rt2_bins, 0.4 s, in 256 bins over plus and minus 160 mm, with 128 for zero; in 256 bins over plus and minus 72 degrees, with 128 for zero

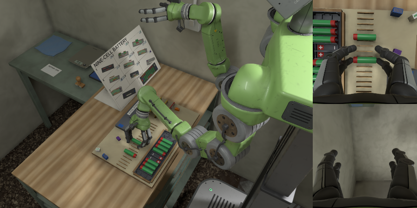R 613 -182 549, 98 0 -18, 0 100 0, 126, tips 18 -74 147, 18 74 147, -18 74 147, -18 -74 147. L 509 148 49, 0 42 -91, 100 0 0, 42, tips 18 31 146, 18 -27 145, -18 -38 147, -18 38 147. Base. Camera 51 703 1120, 35 -57 -75, -85 -52 0

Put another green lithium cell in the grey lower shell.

0 128 128 128 128 128 128 0 128 128 128 128 128 128 128 128 128 128 128 128 105 130 149 128 126 128 138 128 132 129 128 122 129 128 122 129 128 133 129 128 128 128
